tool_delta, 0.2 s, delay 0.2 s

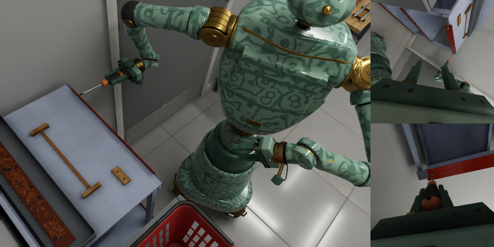R -181 928 845, -74 0 -67, 67 -2 -74, 32. L 295 802 466, -74 60 29, -59 -79 12, 50. Base. Camera 1838, 12 81 57, 99 -14 0

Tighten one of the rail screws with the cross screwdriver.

R500500506500499435490 L500500500 B500500500
